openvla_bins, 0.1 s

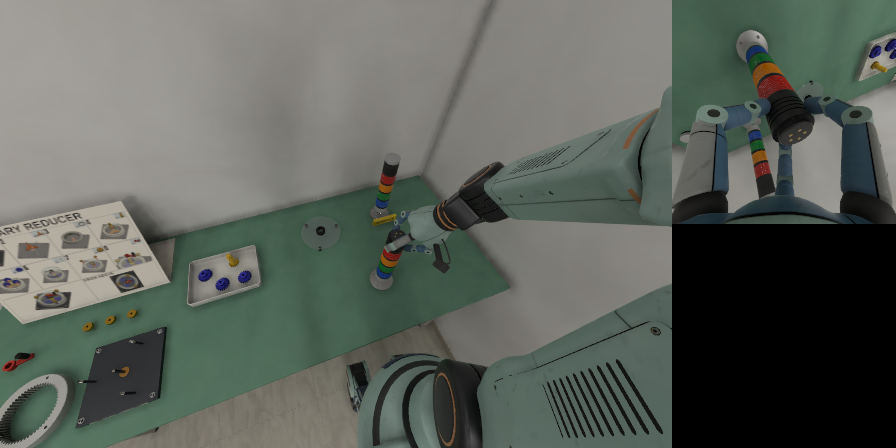R 163 47 576, -36 39 85, -83 -55 -10, 45, tips 0 -26 144, 27 18 145, -28 18 145. Base. Camera 748, 0 -59 -81

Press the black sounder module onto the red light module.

128 128 128 128 128 128 55 128 128 127 129 127 128 127 127 128 128 128 128
